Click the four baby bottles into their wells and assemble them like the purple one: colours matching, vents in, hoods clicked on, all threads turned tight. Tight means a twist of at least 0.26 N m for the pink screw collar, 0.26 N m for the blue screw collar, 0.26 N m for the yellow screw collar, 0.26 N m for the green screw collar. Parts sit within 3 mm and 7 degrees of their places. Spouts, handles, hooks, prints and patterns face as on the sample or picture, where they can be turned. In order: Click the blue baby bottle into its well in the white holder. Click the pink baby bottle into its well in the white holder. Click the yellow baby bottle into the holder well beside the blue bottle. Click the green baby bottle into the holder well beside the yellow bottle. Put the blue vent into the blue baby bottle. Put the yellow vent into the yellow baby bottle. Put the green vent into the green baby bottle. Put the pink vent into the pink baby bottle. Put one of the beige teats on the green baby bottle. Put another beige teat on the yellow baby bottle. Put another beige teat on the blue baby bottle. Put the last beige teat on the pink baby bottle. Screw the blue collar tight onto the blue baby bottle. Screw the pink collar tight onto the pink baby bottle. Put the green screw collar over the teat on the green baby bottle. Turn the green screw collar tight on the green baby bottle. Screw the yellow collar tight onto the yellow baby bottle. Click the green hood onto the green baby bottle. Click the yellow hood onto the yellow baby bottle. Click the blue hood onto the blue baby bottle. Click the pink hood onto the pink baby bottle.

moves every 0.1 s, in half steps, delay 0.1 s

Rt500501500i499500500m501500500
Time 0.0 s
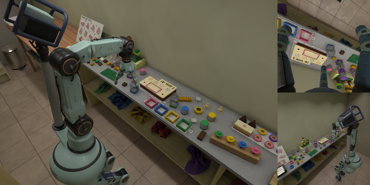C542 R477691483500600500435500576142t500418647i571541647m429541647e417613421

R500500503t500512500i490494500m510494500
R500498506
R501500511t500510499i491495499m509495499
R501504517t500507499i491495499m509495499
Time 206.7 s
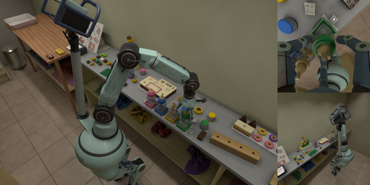C542 R562725440500600500453500412063t500460647i534520646m466520646e484623446

R500500500500402500500
R500500500500402500500
R500500500500404500500
R500500500500402500500
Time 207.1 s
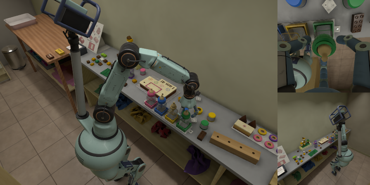C542 R562725440500600500525500403063t500460647i534520646m466520646e484623446

R500500500500404500500
R500500500500404500500
R500500500500402500500
R500500500500406500500
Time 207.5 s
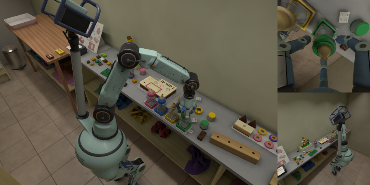C542 R562725440500600500584500445063t500460647i534520646m466520646e484623446

R500500500500402500500
R500500500500406500500
R500500500500420500500
R500500500499440502500
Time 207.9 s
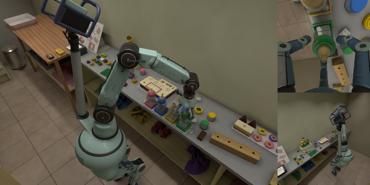C542 R562725440500600500599499513063t500460647i534520646m466520646e484623446

R500500500499466502500
R500500500500490500500
hold
hold
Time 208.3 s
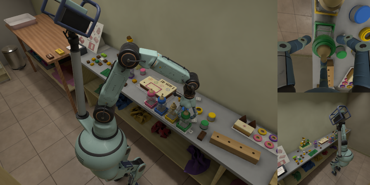C542 R562725440500600500594500534063t500460647i534520646m466520646e485623446

R503502500t500505500i496498500m504498500
R503502500500502500500
Rt500505500i496498500m504498500
R500502500500506500500t500505500i496498500m504498500
R500502500500518500500t500505500i496498500m504498500
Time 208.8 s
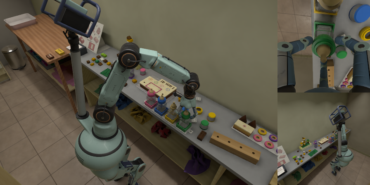C542 R562725440500600500594500533055t500465647i531518646m469518646e485623446

R500500500500534500500t500501500i497498500m504498500
R500500500500566500500t500504499i496497499m504497499
R500500500500594500500t500514495i484491494m515490494
R500500500500604500500t500523491i474486487m525484487
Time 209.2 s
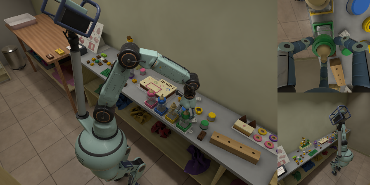C542 R562725440500600500600500504051t500467647i529517647m472517647e485623446

R500500500500606500500t500525490i471484485m528482485
R500500500500608500500
R500500500500606500500
R500500500500606500500
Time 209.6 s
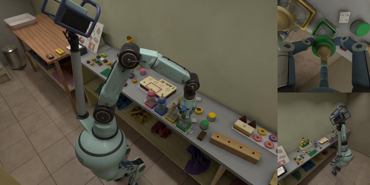C542 R562726440500600500579500439047t500469646i528516646m473516646e485623446

R500500500500608500500
R500500500500608500500
R500500500500608500500
R501500498498606499500
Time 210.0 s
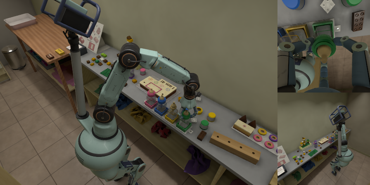C542 R562726440500600500499500400047t500469646i527516646m473516646e485623446

R501500498498602499500
R500500500500576500500
R500500500500548500500
R501500498500534500500i471487486m525480486
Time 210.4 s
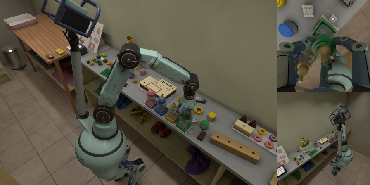C542 R562726440500600500435500424047t500469646i528515646m474517646e485623446

R501500498500530500500
R501500498500524500500
R501500498500516500500
R501500498499512502500i469489486m523478486
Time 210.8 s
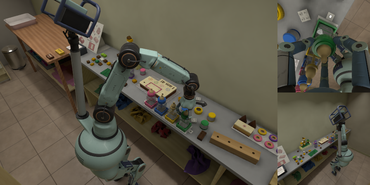C542 R562726440500600500420500440047t500469646i529514646m475518646e485623446

R501500498500498500500
Ri467491485m521476486
hold
hold
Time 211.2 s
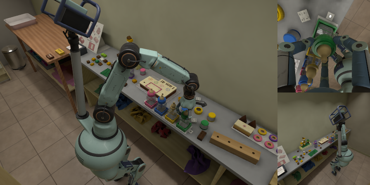C542 R562726440500600500420501440047t500469646i529514646m475518646e485623446

hold
Rt500517494i477491491m517484491
R500498500t500505498i493498498m505495498
Rt500499500i501501500m499500500
R501498498t500497500i502502500m497501500
R501490498t500495500i504503500m495502500
R500480500500498500500t500487500i509508500m487505500
R499468502500484500500t500490500i507506500m488504500
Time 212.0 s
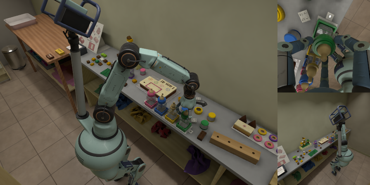C542 R562724440500600500420501440057t500463646i533516646m471520646e485623446

R505458504500468500500m492502500
R512456513500452500500t500499500
R523460525500438500500m500499500
R537468540500428500500
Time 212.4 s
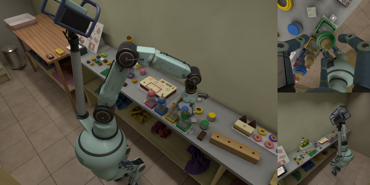C542 R564715442501600500440501420074t500455646i539521646m461523646e482622446

R548476549500422500500
R552486553500418500500
R554494557500412500500
R553500555500408500500i500501500
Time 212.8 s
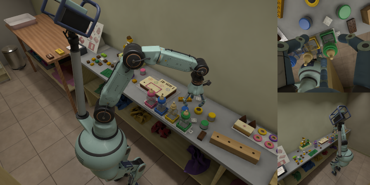C542 R575711453500600500496500400073t500455646i539521646m461523646e489626449

R551506551502404501500
R545518546503402500500
R540528542501400498500
R534540534501402498500
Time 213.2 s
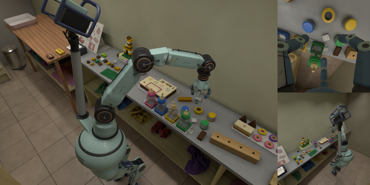C542 R585713464499600500564501423074t500455646i539522646m461523646e500634452

R528552529501404498500
R523562525501404498500
R519568521501406498500
R512572513500414500500
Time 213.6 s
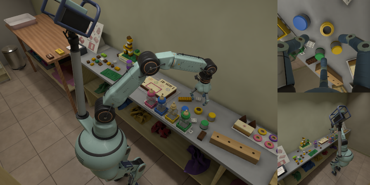C542 R591725470500600500599500486074t500455646i539522646m461523646e507641455

R509572508500418500500
R505562504501424498500
R503550503501430498500
R502534501500438500500
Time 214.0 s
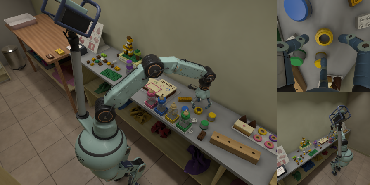C542 R593740472500600500589500545074t500455646i539522646m461523646e512647457

R500522500500450500500
R500512500500472500500
hold
hold
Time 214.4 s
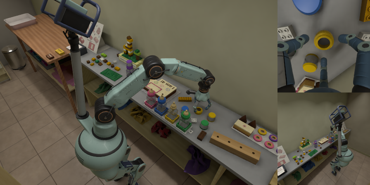C542 R593744472499600500572500570074t500455646i539522646m461523646e514649458

R500498500501500498500
hold
R500500500500500500500
R500502500t500505500i496498500m504497500
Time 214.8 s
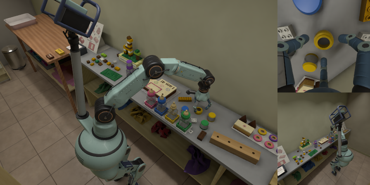C542 R593744472500600500572500570074t500455646i539522646m461523646e514649457

R500508500
R500516500t500505500m504498500
R500526500t500505500i496498500m504498500
R500528500t500505500m504498500
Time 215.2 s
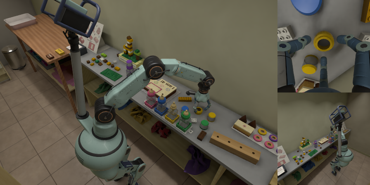C542 R593747472500600500572500570064t500460646i535520646m465520646e514650458

R498524499t500505500i496498500m504498500
R500518500t500505500m504498500
R500510500t500505500i497498500m504498500
Rt500505500i497498500m504498500
